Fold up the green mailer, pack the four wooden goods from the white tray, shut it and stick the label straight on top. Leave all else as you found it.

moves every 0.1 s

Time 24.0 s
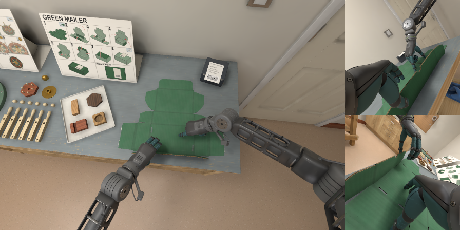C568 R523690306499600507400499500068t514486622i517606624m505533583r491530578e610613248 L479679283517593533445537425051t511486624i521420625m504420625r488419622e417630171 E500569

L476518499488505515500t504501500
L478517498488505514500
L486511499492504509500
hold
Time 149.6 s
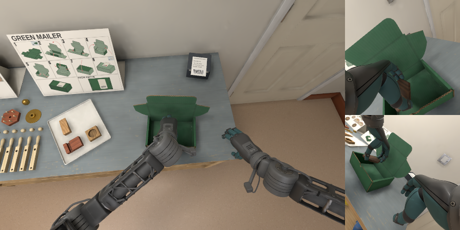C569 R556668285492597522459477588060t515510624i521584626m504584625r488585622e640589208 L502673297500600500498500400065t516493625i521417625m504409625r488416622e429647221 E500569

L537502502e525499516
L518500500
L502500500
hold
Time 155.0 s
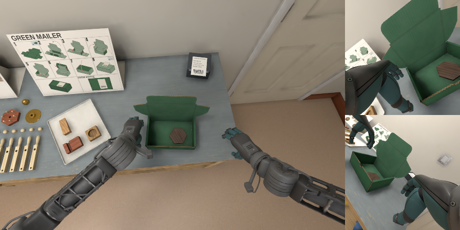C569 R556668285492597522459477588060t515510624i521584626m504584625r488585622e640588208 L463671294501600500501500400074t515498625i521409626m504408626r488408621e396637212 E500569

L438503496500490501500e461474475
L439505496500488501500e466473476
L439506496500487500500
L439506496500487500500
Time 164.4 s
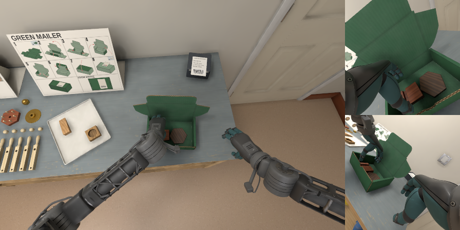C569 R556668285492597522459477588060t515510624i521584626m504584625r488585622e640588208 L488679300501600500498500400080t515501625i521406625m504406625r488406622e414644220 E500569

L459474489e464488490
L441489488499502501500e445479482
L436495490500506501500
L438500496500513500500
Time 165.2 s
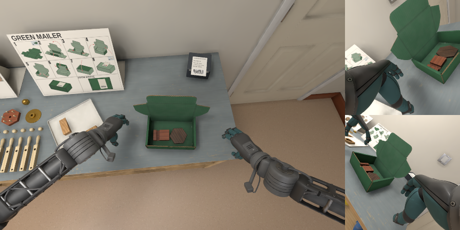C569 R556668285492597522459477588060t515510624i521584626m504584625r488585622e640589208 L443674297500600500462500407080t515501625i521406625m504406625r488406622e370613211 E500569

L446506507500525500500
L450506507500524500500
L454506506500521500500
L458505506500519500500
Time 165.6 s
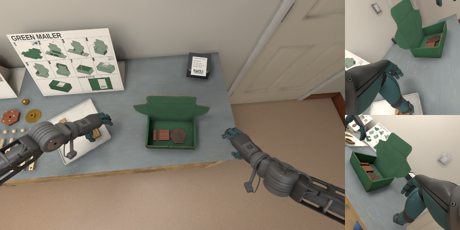C569 R556668285492597522459477588060t515510624i521584626m504584625r488585622e640589208 L421676300500600500434500425080t515501625i521406625m504406625r488406622e360591214 E500569

L460510505499519500500
L462517505499519500500
L474525503500514499500
L488531501501507499500
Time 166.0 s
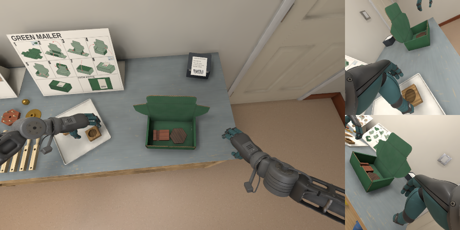C569 R556668285492597522459477588060t515510624i521584626m504584625r488585622e640589208 L406683302500600500418500443080t515501625i521406625m504406625r488406622e361593216 E500569

L498526499500503500500
L500513500
hold
hold
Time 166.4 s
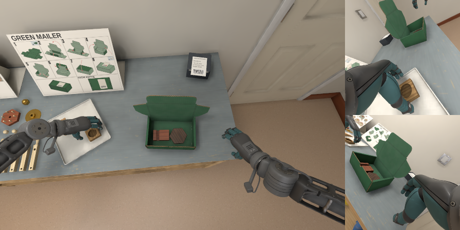C569 R556668285492597522459477588060t515510624i521584626m504584625r488585622e640589208 L405690302500600500416500445080t515501625i521406625m504406625r488406622e363599216 E500569

L501500499
hold
hold
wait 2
L501508499t500494500i500508500m500507500r500507500
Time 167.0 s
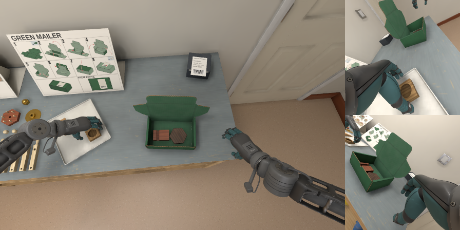C569 R556668285492597522459477588060t515510624i521584626m504584625r488585622e640589208 L406690302500600500416500445080t515501625i521406625m504406625r488406622e363599216 E500569

L501515498t500489500i500513500m500512500r500512500
L501516498t500489500i500512500m500512500r500512500
L500511499t500490500i500512500m500512500r500512500
L500505500t500490500i500505500m500505500r500505500
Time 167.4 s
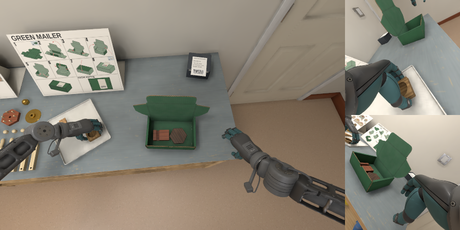C569 R556668285492597522459477588060t515510624i521584626m504584625r488585622e640589208 L406695301500600500416500445054t515489625i521421625m504420625r488420622e364602216 E500569

Lt500498500i500505500m500505500r500505500
Li500501500m500500499r499500500
Lt500492499i500504499m500502499r500501500
Lt500485498i500506499m500502499r500501500
Li500507499
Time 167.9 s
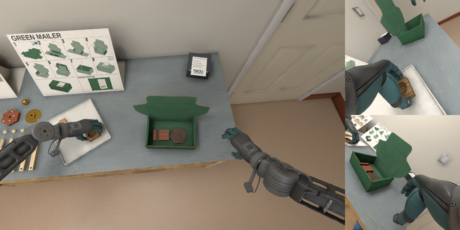C569 R556668285492597522459477588060t515510624i521584626m504584625r488585622e640589208 L406696301500600500416500445052t515488624i521421625m504421625r488421622e364602216 E500569

Lt500485498i500509499m500506499r500502500
L500498500i499510499
L500488500
L500476500
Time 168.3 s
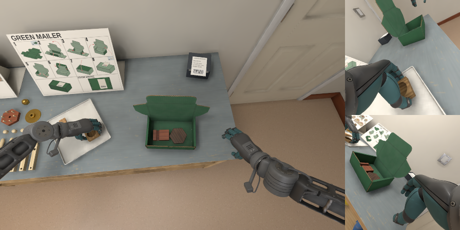C569 R556668285492597522459477588060t515510624i521584626m504584625r488585622e640589208 L406692301500600500416500445051t515488624i521422625m504422625r488421622e364601216 E500569

L501462500500499500500
L505454499500497500500
L517456498500491500500
L530465496500485500500
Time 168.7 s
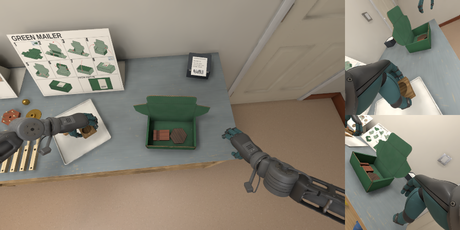C569 R556668285492597522459477588060t515510624i521584626m504584625r488585622e640589208 L410675301499600500421500438051t515488624i521422625m504422625r488421622e359588215 E500569

L539479494500482499500
L540490494500481499500e502508498
L541497495500480499500e506525496
L545499495500478499500e512541495
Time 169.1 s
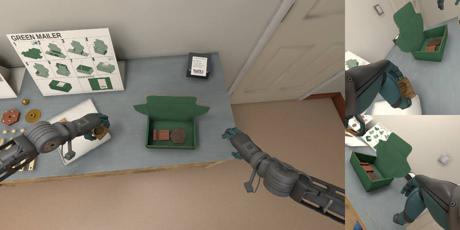C569 R556668285492597522459477588060t515510624i521584626m504584625r488585622e640589208 L427671298500600500441500419051t515488624i521422625m504422625r488421622e359589214 E500569

L547499496500476500500
L549499495501475500500
L550498495501474500500
L552498496501474500500
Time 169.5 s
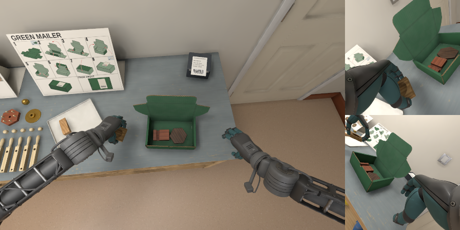C569 R556668285492597522459477588060t515510624i521584626m504584625r488585622e640588208 L448670296500600500473500404051t515488624i521422625m504422625r488421622e370614211 E500569

L553499498500477500500
L553501500500482500500
L552502502500487500500
L550504504500493501500
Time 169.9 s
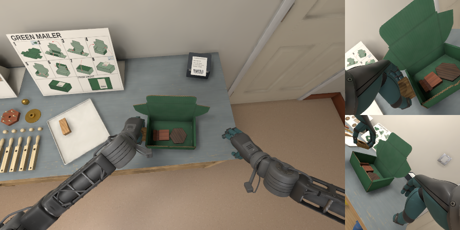C569 R556668285492597522459477588060t515510624i521584626m504584625r488585622e640588208 L470670296501600500497500400051t515488624i521422625m504422625r488421622e394636215 E500569

L549505506500497501500
L547505508e541514520
L542504507
L524503504
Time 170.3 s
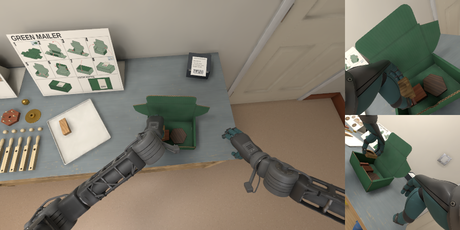C569 R556668285492597522459477588060t515510624i521584626m504584625r488585622e640589208 L488673299500600500498500400051t515488624i521422625m504422625r488421622e412643223 E500569

L508502501
hold
hold
Lt499485498i500509499m500504500r500503499
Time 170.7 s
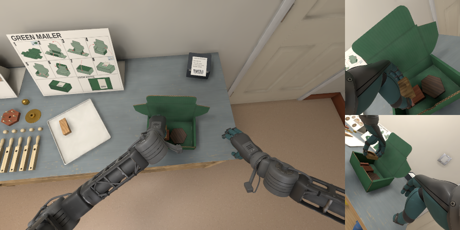C569 R556668285492597522459477588060t515510624i521584626m504584625r488585622e640589208 L489673299500600500498500400051t515488624i521422625m504422625r488421622e414644224 E500569

hold
L499500500
L499500500
hold
hold
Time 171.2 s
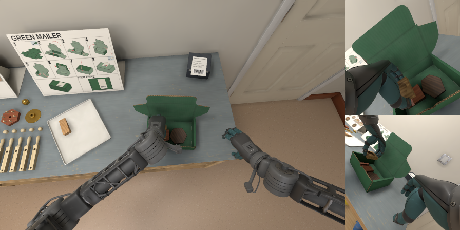C569 R556668285492597522459477588060t515510624i521584626m504584625r488585622e640589208 L488673299500600500498500400051t515489624i521422625m504422625r487422621e414644223 E500569

L500513504
L499526508
L499536506
L500537502
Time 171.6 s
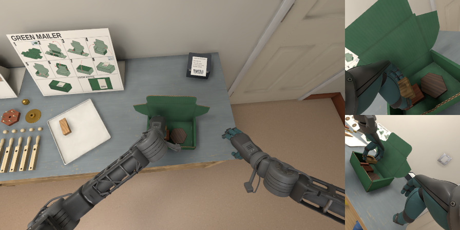C569 R556668285492597522459477588060t515510624i521584626m504584625r488585622e640589208 L488682301500600500498500400051t515489624i521422625m504422625r487422621e414644222 E500569

L500532500
L500522500
L500510500
L501503500
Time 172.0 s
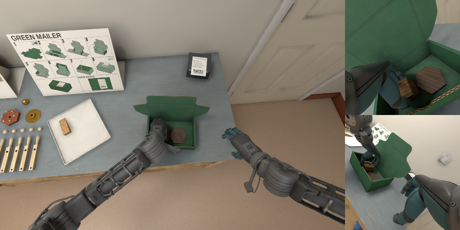C569 R556668285492597522459477588060t515510624i521584626m504584625r488585622e640589208 L488691302500600500498500400051t514489624i521423625m504422625r487422621e415644221 E500569

hold
hold
L500500500
hold
hold
hold
L500500500
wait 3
Lt501485499i500507499r501501500
Lt500493500i500503500m500502500r500501500
L500501499t500501500i500499500m500499500r499500500
L500502499t500502500i500498500m500498500r500498500
Lt500504500i500496500m500495500r500495500
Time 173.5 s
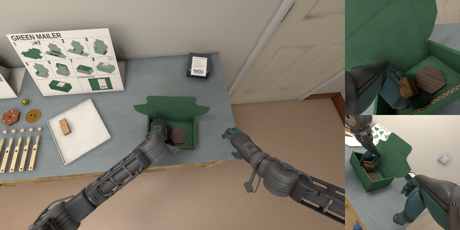C569 R556668285492597522459477588060t515510624i521584626m504584625r488585622e640589208 L488691301500600500498500400054t514491624i521421625m504421626r487421621e415644221 E500569

Lt500505500i500493500m500493500r500492500
Lt500503500r500494500
Lt501499500
hold
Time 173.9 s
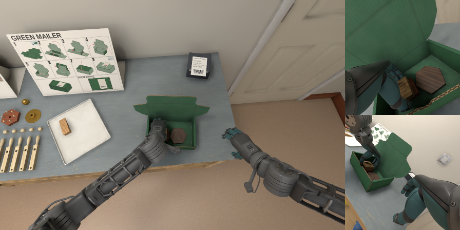C569 R556668285492597522459477588060t515510624i521584626m504584625r488585622e640589208 L488692301500600500498500400063t515493624i521414625m504414626r487414621e415644221 E500569

hold
L500499500t500499500
L500486499
L500466498
L492455496
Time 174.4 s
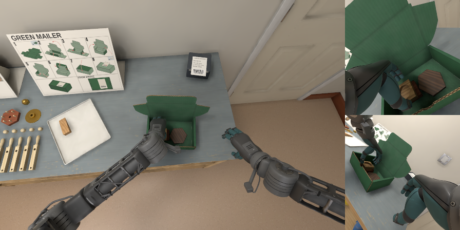C569 R556668285492597522459477588060t515510624i521584626m504584625r488585622e640588208 L488683301500600500498500400063t515492624i521414625m504414626r487414621e414644221 E500569

L479458493
L461470490500501500500e465488491
L446483488e450481483
L437493491500504500500
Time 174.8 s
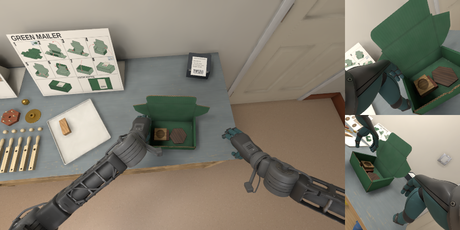C569 R556668285492597522459477588060t515510624i521584626m504584625r488585622e640588208 L470672297500600500497500400063t515492624i521414625m504414626r487414621e401640217 E500569

L436498496500508500500
L438501503500513500500
L439503507499516501500
L439505509499518500500
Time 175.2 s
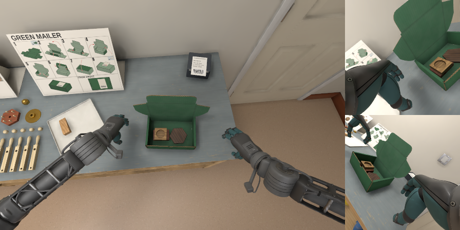C569 R556668285492597522459477588060t515510624i521584626m504584625r488585622e640588208 L445672298500600500478500403063t515492624i521414625m504414626r487414621e377621210 E500569

L439505510500518500500
L438505509500518500500
L439504509500518500500
L442504510500517500500
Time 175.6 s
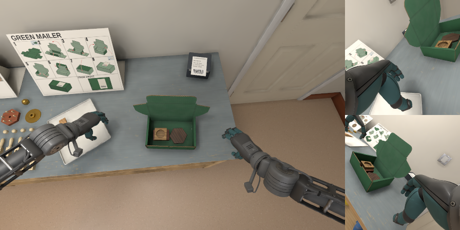C569 R556668285492597522459477588060t515510624i521584626m504584625r488585622e640588208 L419674302499600500453500412063t515492624i521414625m504414626r487414621e361595211 E500569

L448503509500515500500
L452504508500514500500
L453504508500514500500
L453504508500514500500
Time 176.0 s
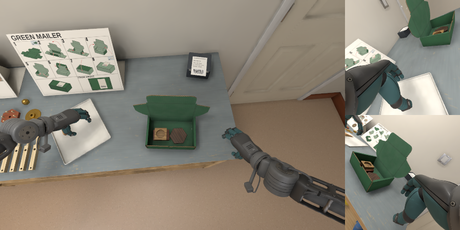C569 R556668285492597522459477588060t515510624i521584626m504584625r488585622e640588208 L398676306499600500436500423063t515492624i521414625m504414626r487414621e358584214 E500569

L452503508500515499500
L447504508499517500500
L445507509500517500500
L451514508500515500500
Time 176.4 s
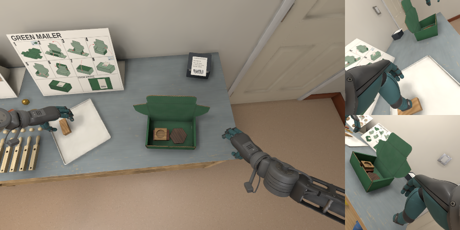C569 R556668285492597522459477588060t515510624i521584626m504584625r488585622e640588208 L377678309500600500421501439063t515492624i521414625m504414626r487414621e360592215 E500569

L464523505500511500500
L482530503500506501500
L494529501
L500517500
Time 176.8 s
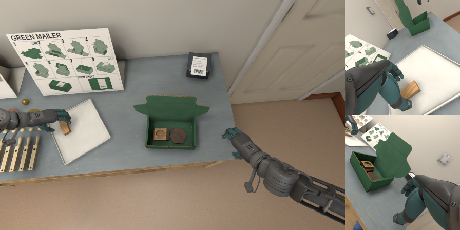C569 R556668285492597522459477588060t515510624i521584626m504584625r488585622e640588208 L370689310501600500416501446063t515492624i521414625m504414626r487414621e366604221 E500569

hold
hold
hold
L499508498500497500500t500489500i500511500m500511500r500511500
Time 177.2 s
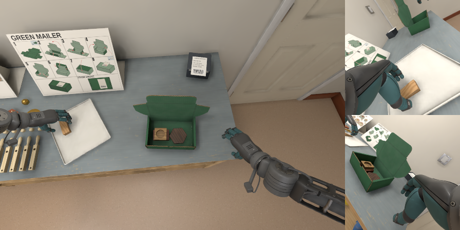C569 R556668285492597522459477588060t515510624i521584626m504584625r488585622e640588208 L370690310500600500416500445062t515492624i521415625m504414626r487414621e366604221 E500569

L498515498500495500500t500487500i500512500m500512500r500512500
L498516497499495500500t500488500i500512500m500512500r500512500
L499511499500496500500t500490500i500512500m500513499r500512500
L499505500500498500500t500491500i500511500m500511500r500511500
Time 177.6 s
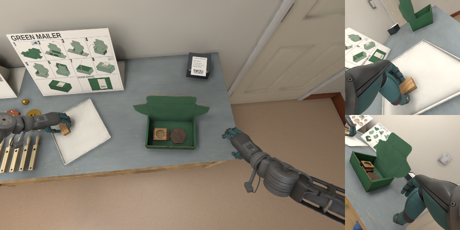C569 R556668285492597522459477588060t515510624i521584626m504584625r488585622e640588208 L369695309500600500420500440032t515477624i521431626m504431625r487430622e367607221 E500569

Lt500491500i500505500m500506500r500505500
Lt500500499m500500499r500505500
Lt500494498i500503498m500501498
Lt501489497i500507498m500503498
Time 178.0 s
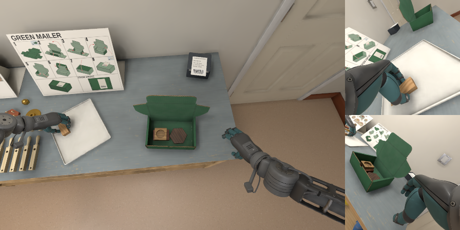C569 R556668285492597522459477588060t515510624i521584626m504584625r488585622e640588208 L369695309500600500420500440029t515477624i521433625m504433625r487436622e367607221 E500569

Lt501486497i500508498
Lm500504499r500502499
Li500509498
Lt500487497
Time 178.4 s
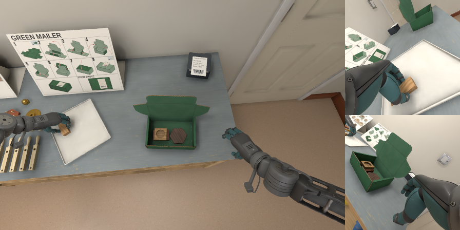C569 R556668285492597522459477588060t515510624i521584626m504584625r488585622e640588208 L369695309500600500420500440027t516476624i521433625m504433625r487437621e367607221 E500569

L500498500
L500488500r501500500
L500475500
L500460499e484471491
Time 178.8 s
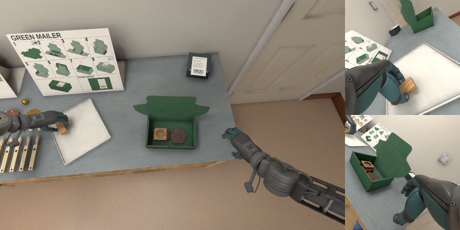C569 R556668285492597522459477588060t515510624i521584626m504584625r488585622e640588208 L369689309500600500420500440027t515476624i521433625m504433625r488437621e366604219 E500569

L505452499500501500500e483463490
L520455497500503500500
L538465494500506499500
L553482490500509499500
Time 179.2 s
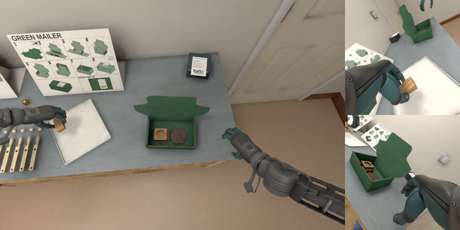C569 R556668285492597522459477588060t515510624i521584626m504584625r488585622e640589208 L380672307500600500417500445027t515476624i521433625m504433625r488437621e359590215 E500569

L559492490500510500500
L562498490500510500500
L562499490500510499500
L562499490500510499500
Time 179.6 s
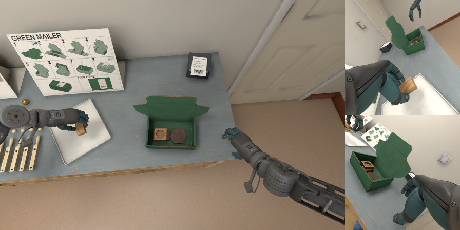C569 R556668285492597522459477588060t515510624i521584626m504584625r488585622e640589208 L405671303500600500409500458027t515476624i521433625m504433625r488437621e359590215 E500569

L562499490500510500500
L562499490500510500500
L562499489499510499500
L561499489500511499500
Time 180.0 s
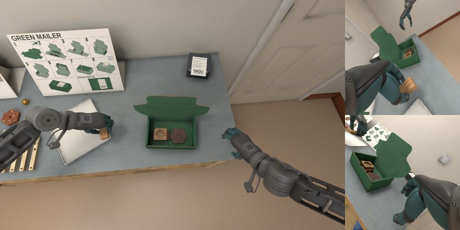C569 R556668285492597522459477588060t515510624i521584626m504584625r488585622e640589208 L431671299500600500404500471027t515476624i521433625m504433625r488437621e363599219 E500569

L561499490500511499500
L561499491500510500500e520528521
L560499492500508500500
L558500495500507500500
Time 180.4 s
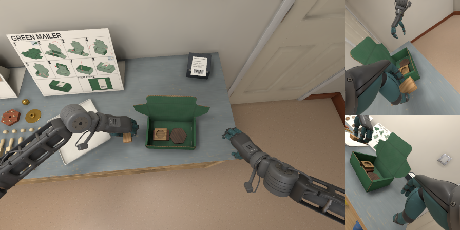C569 R556668285492597522459477588060t515510624i521584626m504584625r488585622e640589208 L456670295500600500401500484027t515476624i521433625m504433625r488437621e371611227 E500569

L555501498500505499500t502486497m501504499r499500500
L552502502
L550502504500501500500
L549503505
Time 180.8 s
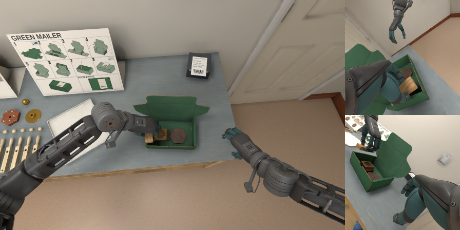C569 R556668285492597522459477588060t515510624i521584626m504584625r488585622e640589208 L478671296500600500401500488027t516476624i521433625m504433625r487437621e384622236 E500569

L549502506
L548503506
L549503506
L549503505
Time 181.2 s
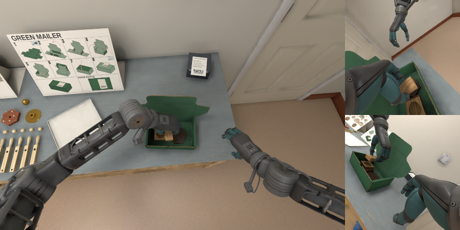C569 R556668285492597522459477588060t515510624i521584626m504584625r488585622e640589208 L498672298500600500401500488027t516476624i521433625m504433625r487437621e400629245 E500569

L546503505
L529501503
hold
L499500500
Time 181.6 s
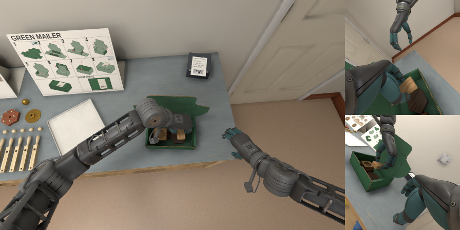C569 R556668285492597522459477588060t515510624i521584626m504584625r488585622e640589208 L508673299500600500401500488027t516475624i521433625m504433625r487437621e410631249 E500569

hold
L500502501
L499515504
L499530506
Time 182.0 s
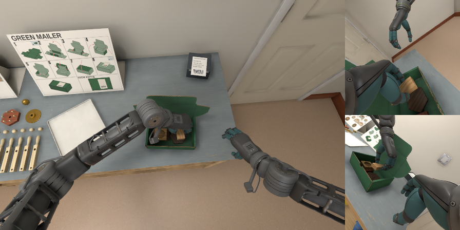C569 R556668285492597522459477588060t515510624i521584626m504584625r488585622e640589208 L508677300500600500401500488027t516475624i521433625m504433625r487437621e410632249 E500569

L500540505
L501542502
L500534500
L500523500
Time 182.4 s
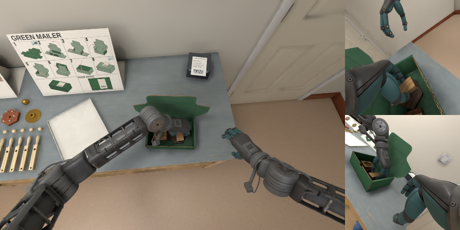C569 R556668285492597522459477588060t515510624i521584626m504584625r488585622e640589208 L508692301500600500401500488027t516475624i521433625m504433625r487437621e413634247 E500569

L500510500
L500504500
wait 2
L500500500500500500500
hold
